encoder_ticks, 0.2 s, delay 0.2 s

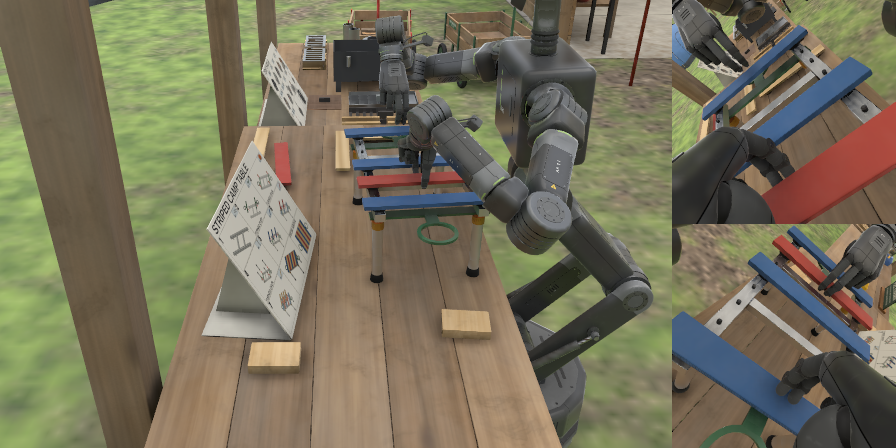R joints 69 37 -41 118 99 -99 -18, 347 -107 1047, 1 -10 -99, -9 99 -10, 59, tips 15 10 125, 24 84 126, 6 84 126, -10 40 66, -21 39 59. L joints 42 66 -19 126 110 -87 -33, 318 226 1019, 0 -4 -100, -8 100 -4, 40, tips 16 -18 124, 24 -73 125, 7 -73 125, -10 -43 56, -22 -42 51. Torso joints 282. Base. Camera 507 1628 1717, 1 -86 -51, -100 0 -1
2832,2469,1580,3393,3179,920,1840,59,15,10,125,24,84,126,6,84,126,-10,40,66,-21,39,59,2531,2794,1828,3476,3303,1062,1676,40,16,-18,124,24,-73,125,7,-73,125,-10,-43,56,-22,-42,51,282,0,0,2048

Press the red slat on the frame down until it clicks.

2832,2469,1580,3393,3179,920,1840,59,15,10,125,24,84,125,6,84,125,-10,40,66,-21,39,59,2524,2795,1829,3477,3302,1066,1671,46,16,-16,124,24,-75,125,7,-77,126,-11,-44,55,-22,-42,51,282,0,0,2048
